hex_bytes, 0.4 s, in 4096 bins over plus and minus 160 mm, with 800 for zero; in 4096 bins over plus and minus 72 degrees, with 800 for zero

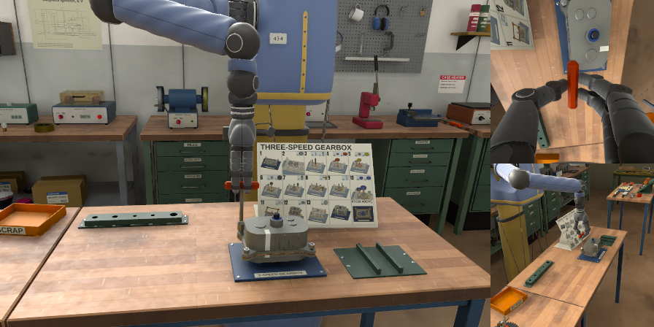R 0 351 911, 2 100 -5, -1 -5 -100, 12, tips 0 -17 176, 15 17 178, -15 18 177. Base. Camera 552, 1 31 95, 100 -2 0

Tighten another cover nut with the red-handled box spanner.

8028057C180E826581FF3800800800800800800800800800800800800
